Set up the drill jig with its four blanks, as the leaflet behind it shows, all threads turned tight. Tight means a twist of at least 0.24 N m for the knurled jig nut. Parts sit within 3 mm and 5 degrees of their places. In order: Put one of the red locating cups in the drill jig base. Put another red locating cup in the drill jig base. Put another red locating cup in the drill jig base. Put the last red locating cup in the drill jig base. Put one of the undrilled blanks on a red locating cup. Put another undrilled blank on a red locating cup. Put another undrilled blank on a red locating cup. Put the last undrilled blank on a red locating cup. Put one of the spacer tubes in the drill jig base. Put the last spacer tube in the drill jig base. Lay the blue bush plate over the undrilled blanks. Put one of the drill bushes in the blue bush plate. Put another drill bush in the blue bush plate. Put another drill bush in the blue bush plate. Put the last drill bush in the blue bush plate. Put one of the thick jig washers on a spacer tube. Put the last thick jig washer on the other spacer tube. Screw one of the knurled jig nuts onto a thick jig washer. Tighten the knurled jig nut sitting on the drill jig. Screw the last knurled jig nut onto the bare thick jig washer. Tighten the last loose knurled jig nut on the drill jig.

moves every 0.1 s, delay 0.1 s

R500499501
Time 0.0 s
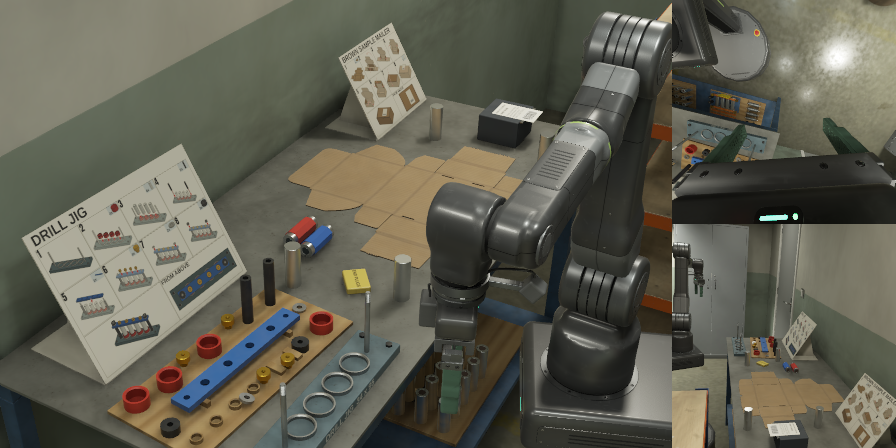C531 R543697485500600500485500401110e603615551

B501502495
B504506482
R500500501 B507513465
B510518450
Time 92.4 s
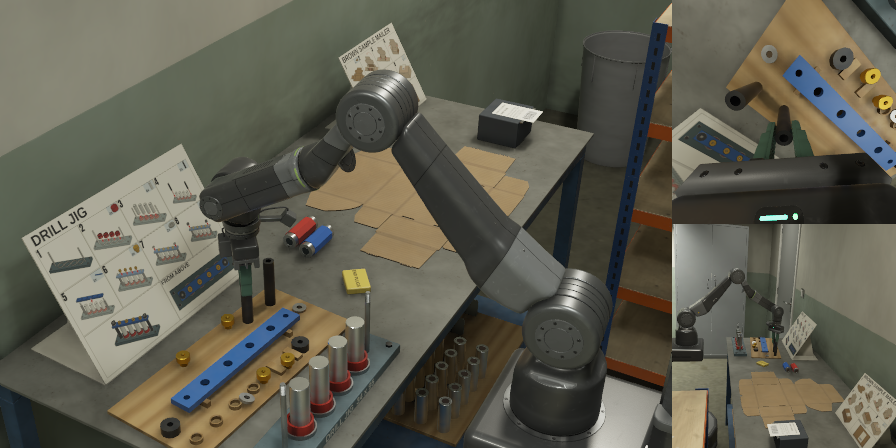C531 R462763623500600500521500402022e522648579

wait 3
R501490499
R501481499
R501478499
R502481496
R504483486500499500500
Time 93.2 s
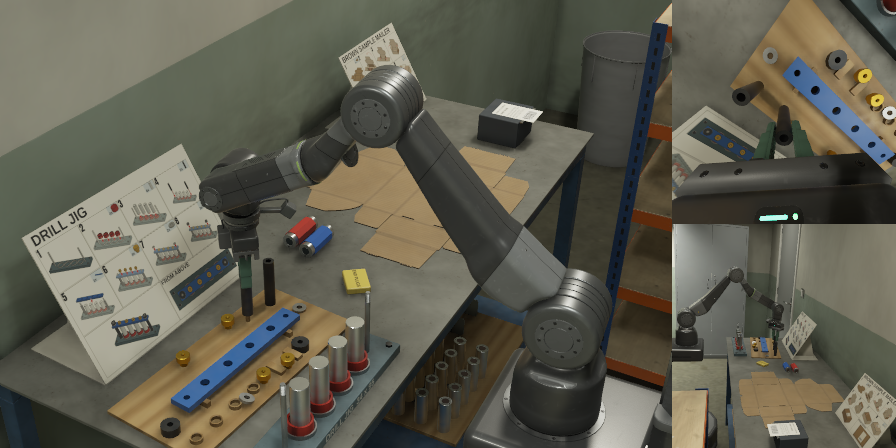C531 R463757623500600500521500402022e524645578

R507482473500498500500
R511479457500496500500
R514475446500494500500
R516474440500493500500
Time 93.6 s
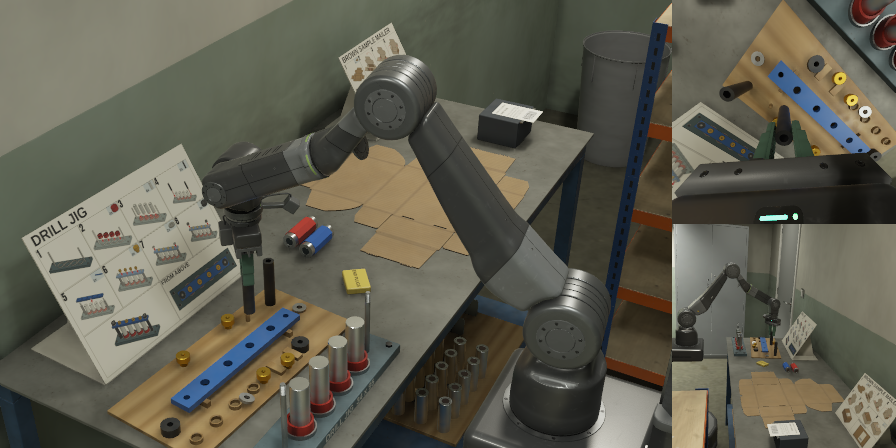C531 R465750613500600500524500403022e530638571

R516474439500493500500
R516474439500492500500
R516475439499491500500
R516475439499491500500
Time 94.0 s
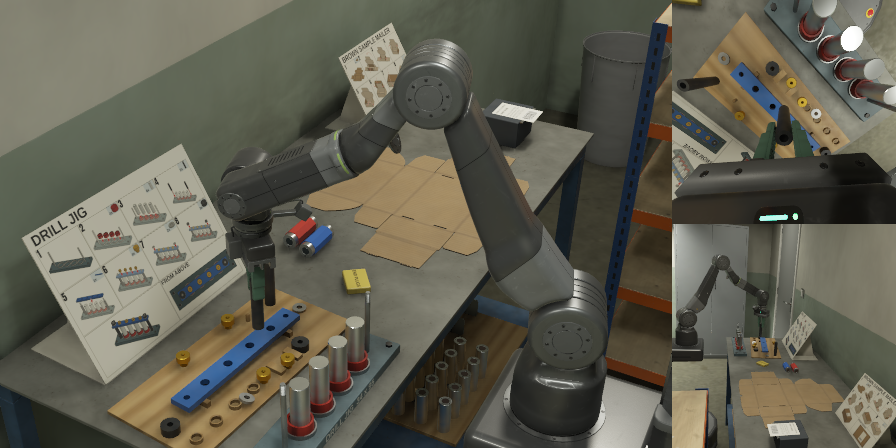C531 R472739587500600501534501406022e542627557

R516475438500491500500
R516475438500492500500
R516476439499493500500
R515478444499494500500
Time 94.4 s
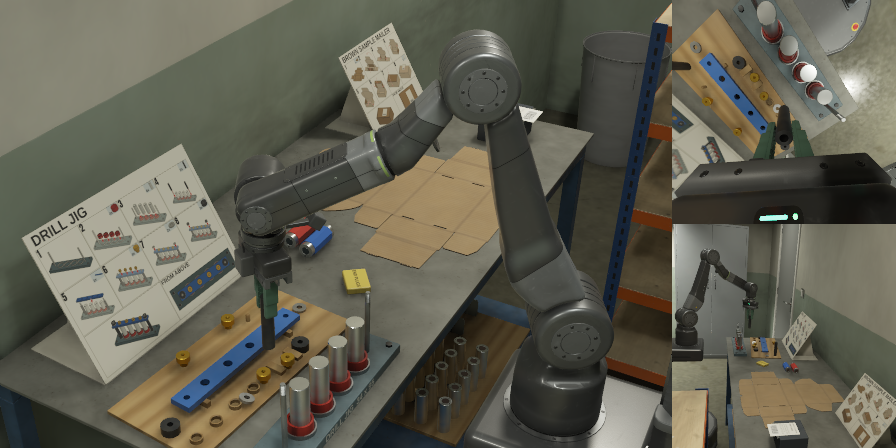C531 R479729561499600501546501411022e556620546

R513482450499495500500
R510488461499497500500
R508494472500498500500
R504502485
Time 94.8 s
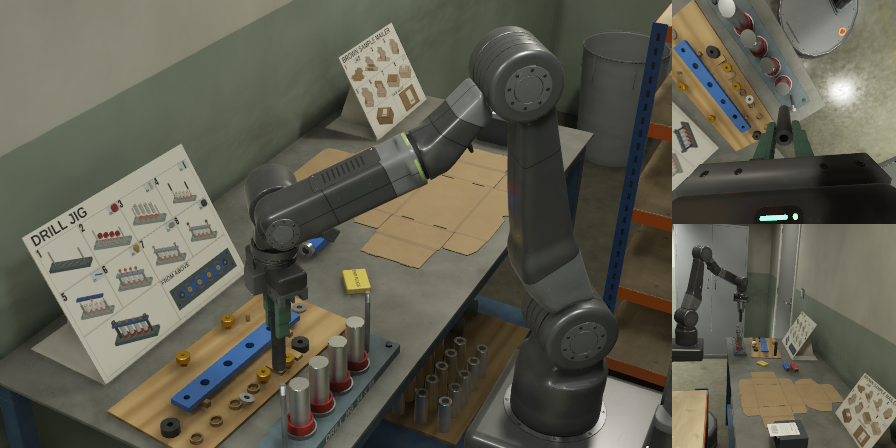C531 R485722540499600500552501415022e565617540

R502506494
R501505500
hold
hold
